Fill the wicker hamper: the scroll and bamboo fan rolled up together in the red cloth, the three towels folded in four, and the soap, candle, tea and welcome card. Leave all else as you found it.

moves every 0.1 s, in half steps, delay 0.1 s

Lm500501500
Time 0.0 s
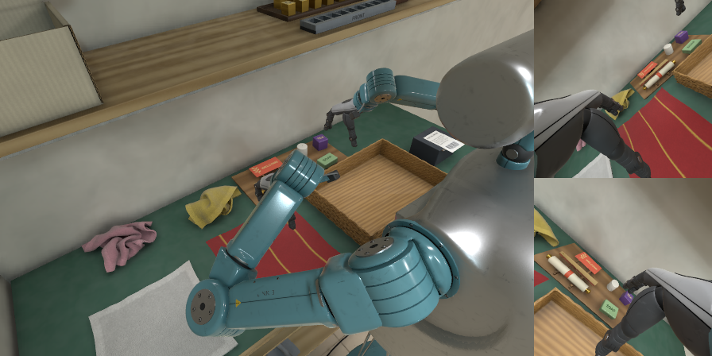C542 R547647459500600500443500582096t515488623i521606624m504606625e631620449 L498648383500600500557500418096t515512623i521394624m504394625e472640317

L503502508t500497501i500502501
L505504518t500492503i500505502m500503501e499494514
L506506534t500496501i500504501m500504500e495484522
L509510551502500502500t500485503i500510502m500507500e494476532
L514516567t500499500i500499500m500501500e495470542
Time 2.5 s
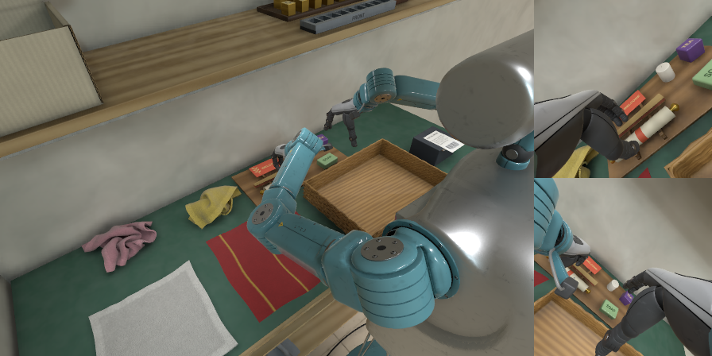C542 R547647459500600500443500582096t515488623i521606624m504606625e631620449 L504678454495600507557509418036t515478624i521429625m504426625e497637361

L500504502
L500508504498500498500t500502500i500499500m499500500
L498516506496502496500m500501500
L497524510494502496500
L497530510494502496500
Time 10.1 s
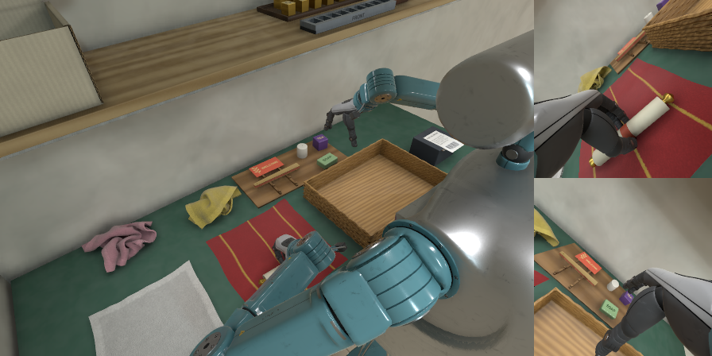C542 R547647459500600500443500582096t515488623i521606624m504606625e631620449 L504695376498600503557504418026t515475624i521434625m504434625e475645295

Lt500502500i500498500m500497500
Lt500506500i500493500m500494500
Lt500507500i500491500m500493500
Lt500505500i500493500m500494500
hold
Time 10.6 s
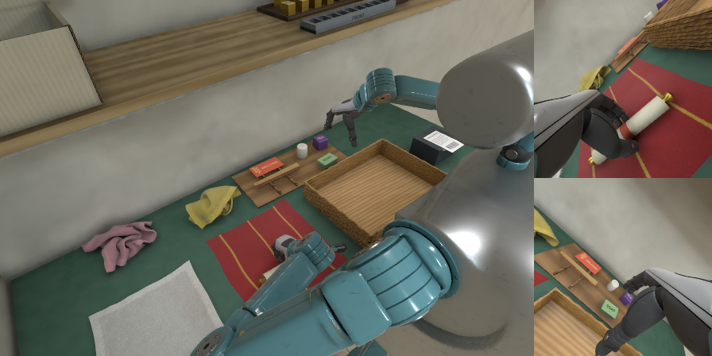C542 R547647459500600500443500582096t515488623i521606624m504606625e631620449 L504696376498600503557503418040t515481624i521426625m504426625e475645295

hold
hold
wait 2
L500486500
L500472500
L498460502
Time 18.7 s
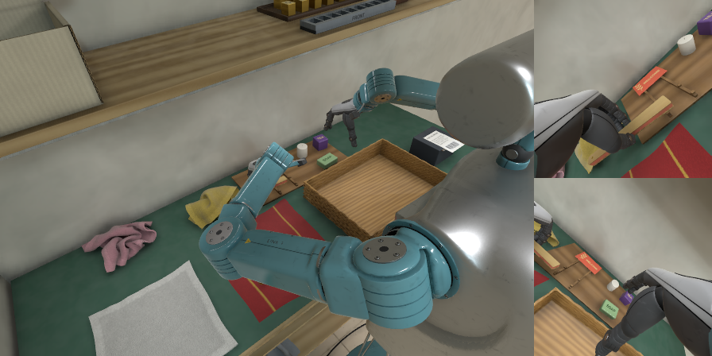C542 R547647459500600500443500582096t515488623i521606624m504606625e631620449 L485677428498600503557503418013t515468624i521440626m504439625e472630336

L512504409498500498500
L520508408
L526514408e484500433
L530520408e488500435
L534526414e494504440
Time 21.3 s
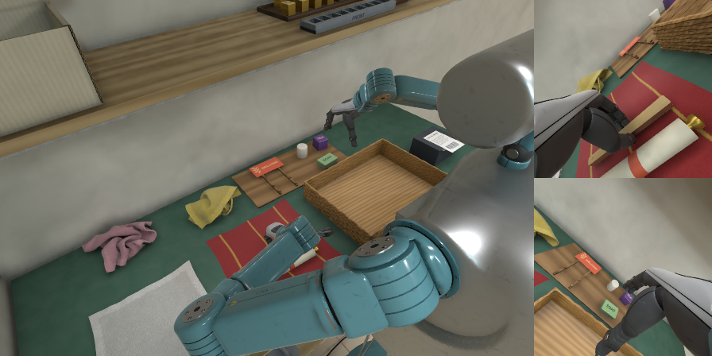C542 R547647459500600500443500582096t515488623i521606624m504606625e631620449 L498696386499600502557502418013t515468624i520440626m504439625e470637306

hold
Lt501492498i500507498m500502499
Lt499500500i500501500m500501500
Lt500501500i500499500m500499500
Lt500501500i500498500m500498500
Lt500501500i500498500m500497500
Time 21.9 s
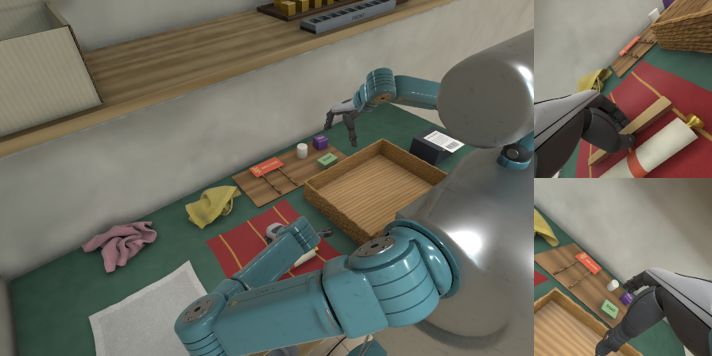C542 R547647459500600500443500582096t515488623i521606624m504606625e631620449 L498696386499600502557502418016t514470625i520439626m504438625e470637306

Lt500502500i500497500m500497500
Lt500504500i500496500m500497500
Lt501502500i500495500
Li500497499
hold
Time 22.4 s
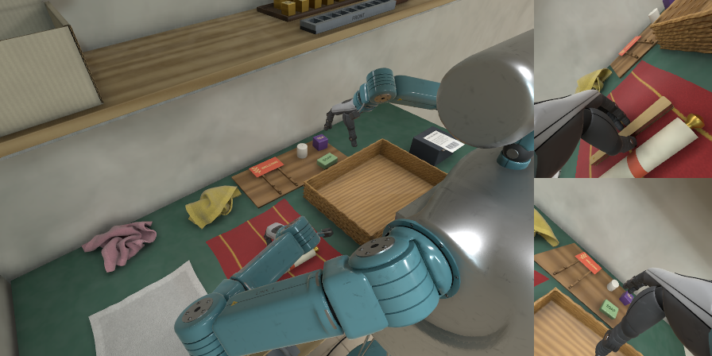C542 R547647459500600500443500582096t515488623i521606624m504606625e631620449 L498696386499600502557502418024t515473625i520434626m503434625e470637306

hold
Li501500500
hold
Lm501499500
hold
L500496500
L500492500
L500482500
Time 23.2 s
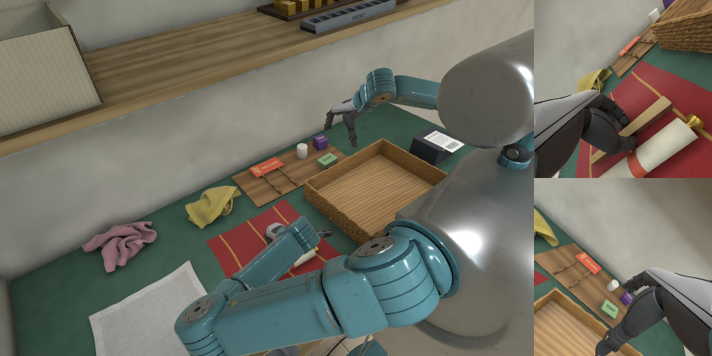C542 R547647459500600500443500582096t515488623i521606624m504606625e631620449 L498695386499600502557502418024t515473625i521433625m504433625e470637306

L498474500
L498468502
L498466502
L496466500e490480505
L492466499
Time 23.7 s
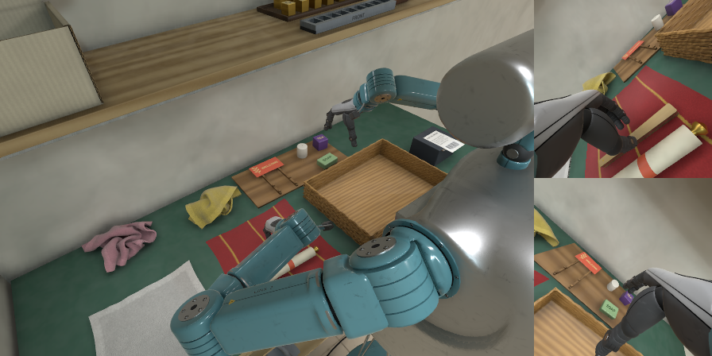C542 R547647459500600500443500582096t515488623i521606624m504606625e631620449 L498688386499600502557502418024t515473625i521433625m504433625e468634306

L492472499
L494480498
L496488498
hold
hold
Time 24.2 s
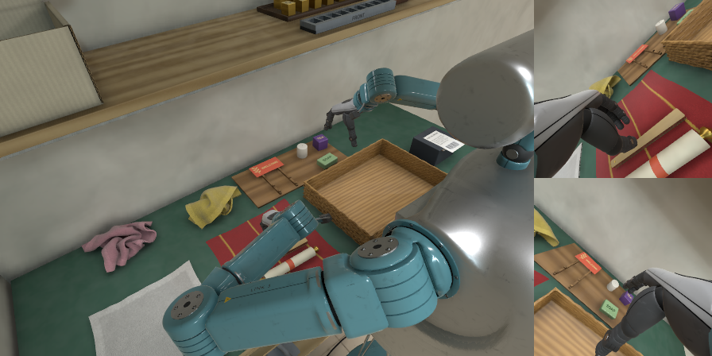C542 R547647459500600500443500582096t515488623i521606624m504606625e631620449 L496682386499600502557502418024t515473625i521433625m504433625e467631306

hold
B500503500
B499514500
B497528500
B496542500
B495551500
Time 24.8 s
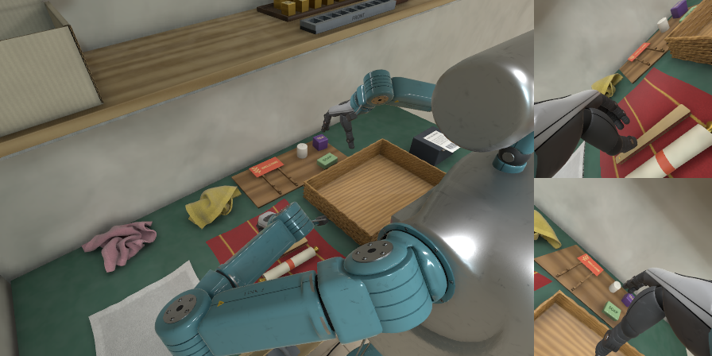C542 R541647454500600500443500582096t515488623i521606624m504606625e623620442 L490682381499600501557502418024t515473625i521433625m504433625e458631299

B495557499
B495559499
B495556499
B495549500
B496539500
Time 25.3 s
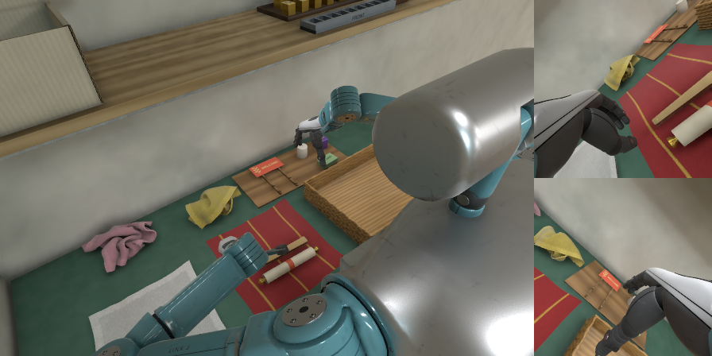C542 R517647434500600500443500582096t515488623i521606624m504606625e600620422 L466682361499600502557502418024t515473625i521433625m504433625e435631279

B497526500
B499512500
hold
hold
hold
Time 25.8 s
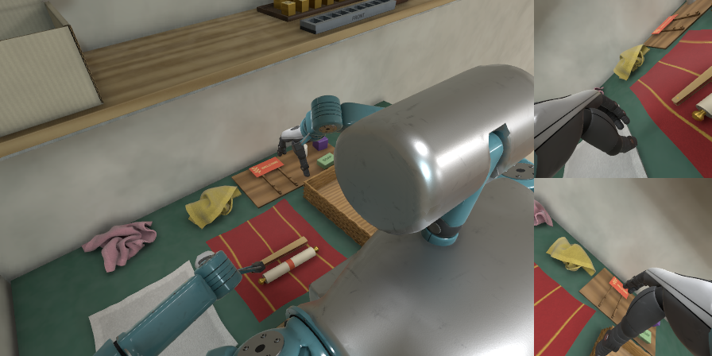C542 R510647428500600500443500582096t515488623i521606624m504606625e594620418 L459682355499600502557502418024t515473625i521433625m504433625e429631275

hold
hold
hold
hold
R500500498
R498504494496500502500
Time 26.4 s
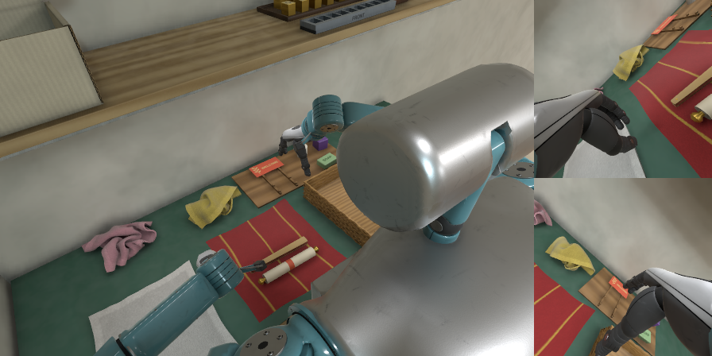C542 R510647428500600500443500582096t515488623i521606624m504606625e594620418 L459682355499600502557502418024t515473625i521433625m504433625e429631275

R495510486490500503500
R493514478482500505500e502502500
R490518469476502508500e506500500
R489522461471504510500e508502499
R487524451463504510500e508506499
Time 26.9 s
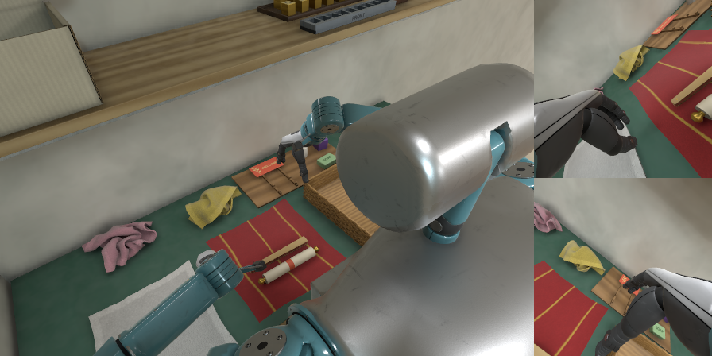C542 R508651421494598483444511582096t515488623i521606624m504606625e595621417 L459682355499600502557502418024t515473625i521433625m504433625e429631275

R486524441455506511500e508508499
R486520433449510511500e508510497
R485514427443512512500e510510497
R485506423437516512500e512510497
R485498421428522509500e512510497
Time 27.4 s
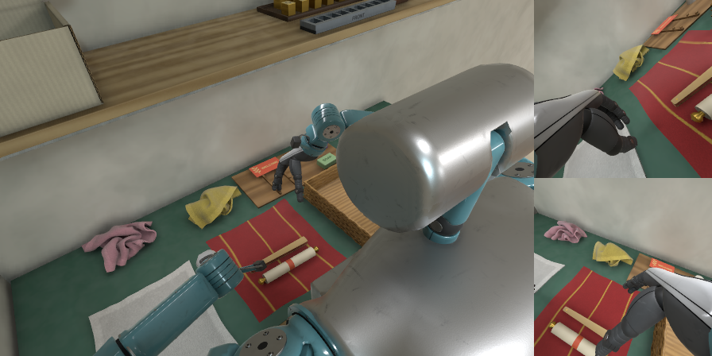C542 R504655403483582445448540575096t515488623i521606624m504606625e597623417 L459682355499600502557502418024t515473625i521433625m504433625e429631275

R485488421422526507500e514512497
R483476427416530503500e514512495
R484464435410534500500e514514495
R481454447405538494500e516512495
R480448463401540490500e516514495
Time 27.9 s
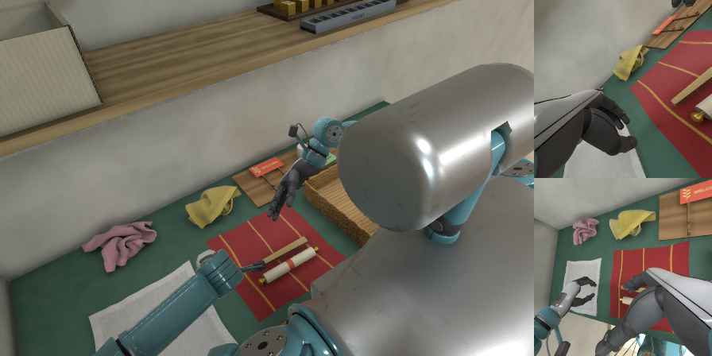C542 R499647382460523411464585539096t515488623i521606624m504606625e600626416 L459682355499600502557502418024t515473625i521433625m504433625e429631275

R477444481397544485500e516514495
R474446502392546479500e518514495
R473446522390546477500e516512493
R472448538390544477500e518510493
R473450550390544479500e516508495
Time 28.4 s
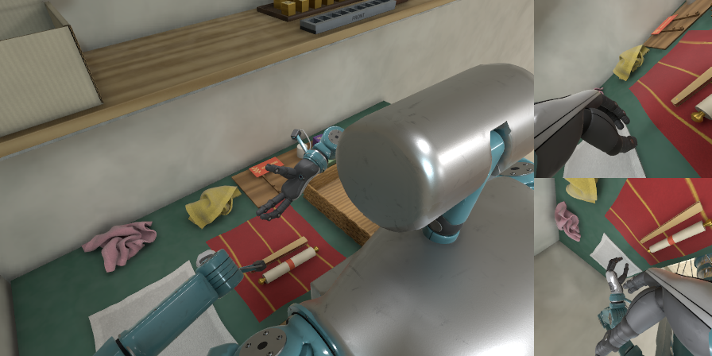C542 R490628385423456454480585451096t515488623i521606624m504606625e605629414 L459682355499600502557502418024t515473625i521433625m504433625e429631275

R476458560394544479500e516504497
R480468565400544478500e516500499
R486486563404544476500e516500499
R492510561408542472500e516498499
R500534554412540466500
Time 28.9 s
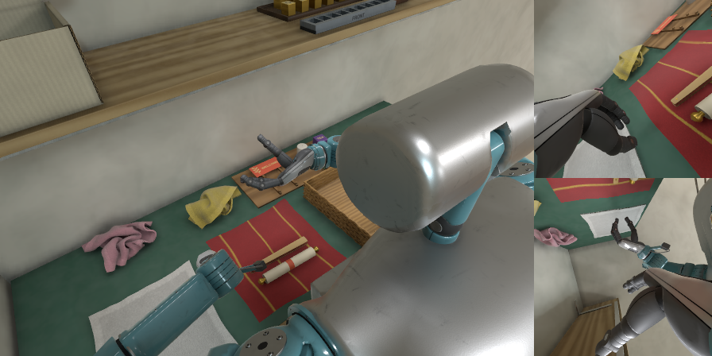C542 R485623404410469530463523410096t515488623i521606624m504606625e609629414 L459682355499600502557502418024t515473625i521433625m504433625e429631275

R509556544413536460500
R520576527417534455500
R529588510421530453500e514494499
R538592492427526451500e512500497
R546592475432522446500e512500497
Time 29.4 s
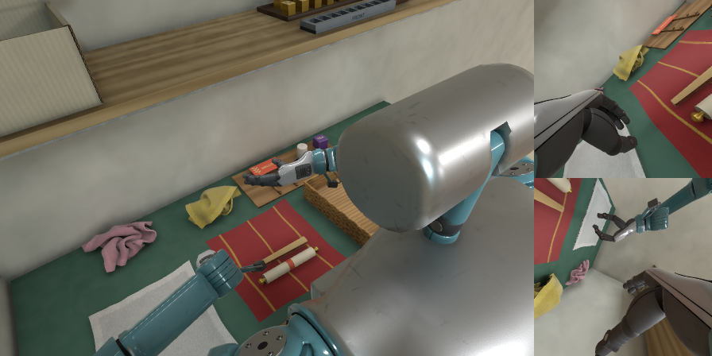C542 R491646411425539553436480425096t515488623i521606624m504606625e613629414 L459682355499600502557502418024t515473625i521433625m504433625e429631275

R556588462436518446500e510496499
R561580450442516448500e510494499
R564570444449512449500e510492501
R566558442453510453500e508494499
R566546444459506455500e508498499
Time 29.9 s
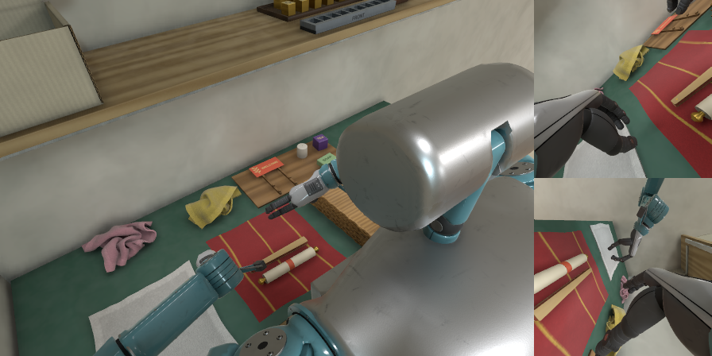C542 R509668397463588528418483446096t515488623i521606624m504606625e616628413 L459682355499600502557502418024t515473625i521433625m504433625e429631275

R563536446465504458500
R559528450470502464500
R551518457476502470500
R542512463480500475500
R532508472485500479500
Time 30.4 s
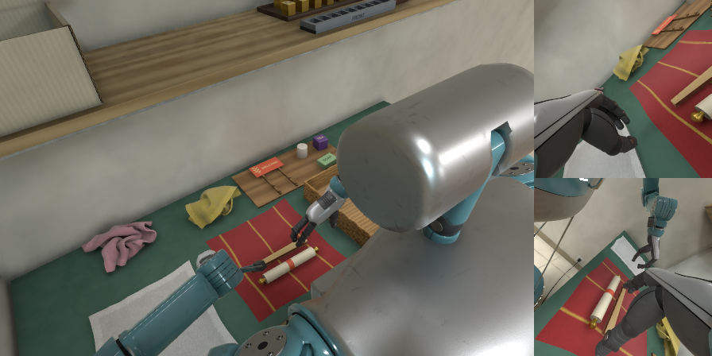C542 R524675384491599506413495451096t515488623i521606624m504606625e617627413 L459682355499600502557502418024t515473625i521433625m504433625e429631275

R523506482491500487500
R513502491495500492500
R506500496
hold
R498500500
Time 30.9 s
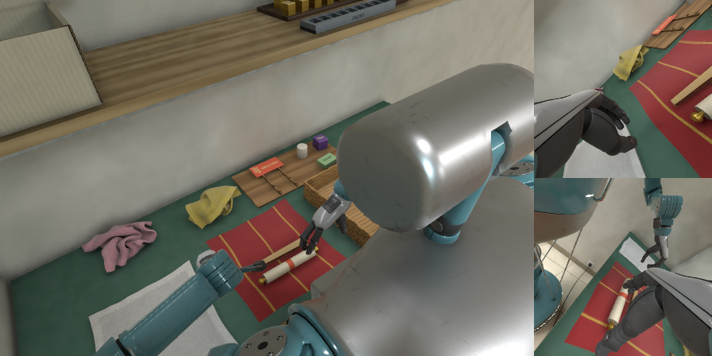C542 R529676381500600500413500451096t515488623i521606624m504606625e618627413 L459682355499600502557502418024t515473625i521433625m504433625e429631275

hold
Rt500501500i500499500
Rm500499500 L502500500500504500500
Rt500502501i500498501m500497500 L506500500500508500500t500501499
L510498499500514500500
R500500498t500504501i500496501m500497500 L514498499500520500500t500502500i500499500m500499500
R500502498t500506501i500496501m500499500 L518498499500524500500
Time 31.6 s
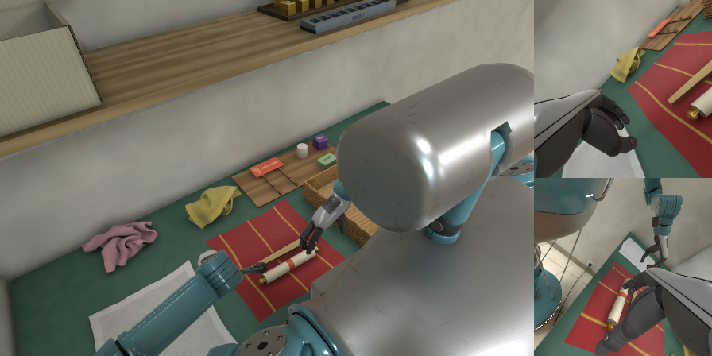C542 R529676381500600500413500451096t515490624i521604625m504604625e617627413 L460682355499600502552502415025t515473624i521433625m504433625e429630274

R502504498500498500500t500514503i500492502m500497501 L520498499498528500500i500498500m500498500
R502504498t500503500i500497500m500495500 L522498499498530500500t500501500
R500504498t500503500i500497500 L522498499500530500500t500501500i500498500m500498500
R500504496t500499499i500499499m500496500 L522498497500528498500
R502504496500498500500t500502499i500498499m500495500 L522498497500528500500t500502500i500498500m500498500
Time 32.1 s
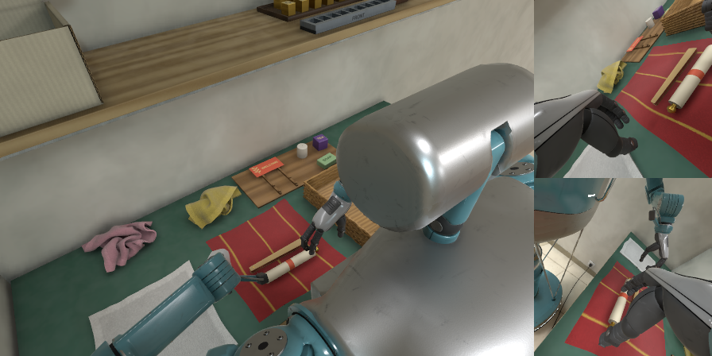C542 R529677380500600500413500450084t515499625i521596626m504598625e617627413 L466681355499600501526501404029t515475624i521431625m504431625e428628271

R502506496t500502500i500497500m500495500 L522498497498528500500t500501500
R502508496t500503500i500496500m500496500 L522498499498530500500t500502500
R502508496t500504500i500495500m500495500 L522500499500530498500
R502508496500498500500m500495500 L524500496500528498500i500499500m500499500
R502508496t500503500i500496500m500495500 L524500496500528500500
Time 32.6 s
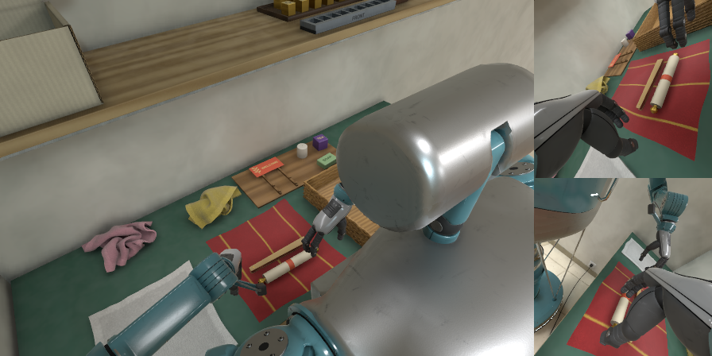C542 R529678379500600500414500449075t515502625i521591626m504593625e617628413 L472681354500600501502501400033t515477624i521429625m504429625e428626271

R502508496500498500500t500504500i500496500m500495500 L524500496500530500500
R502508496i500495500m500496500 L522500497500530500500
R500508496500498500500t500504500i500496500m500495500 L522500497498528500500t500501500e495488510
R500510496t500503500i500496500 L524500496498528500500
R502510496498498500500t500504500i500495500m500495500 L526500496500530500500
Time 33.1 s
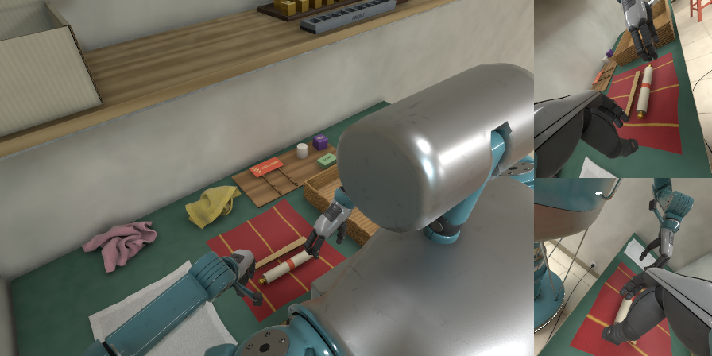C542 R529681378500600500415500447062t516508625i521584626m504584625e617629412 L478681353499600500473500404034t515478624i522428625m504428625e427624273

R502510496 L526500496500530498500
R502510494500498500500t500504500i500496500m500496500 L524498496500528498500
R502510494t500504500 L524500496500530500500
R502510494500498500500t500504500i500496500m500496500 L526504494500532500500
R502512494500498500500t500504500 L530508494500534500500
